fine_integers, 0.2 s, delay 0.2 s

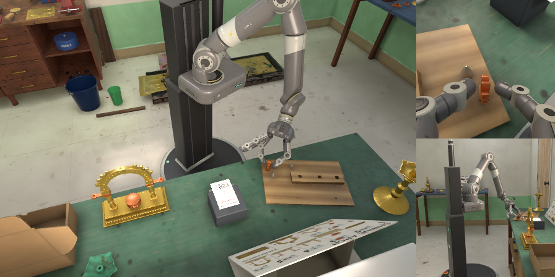R 512 -44 51, 29 -70 -65, -91 -42 5, 24, tips 0 -25 176, 30 125 157, 0 22 178, -30 122 160. Base. Camera 911 -705 960, -53 44 -72, 64 77 -1
51203,-4413,5090,21096,-13163,9277,2429,0,-2513,17608,3034,12488,15673,0,2246,17774,-3034,12175,15964,0,0,0

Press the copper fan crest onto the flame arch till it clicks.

51246,-4548,4458,21127,-13163,9276,1926,0,-2013,17608,3034,12531,15659,0,1946,17874,-3034,12517,15636,-1,-1,0
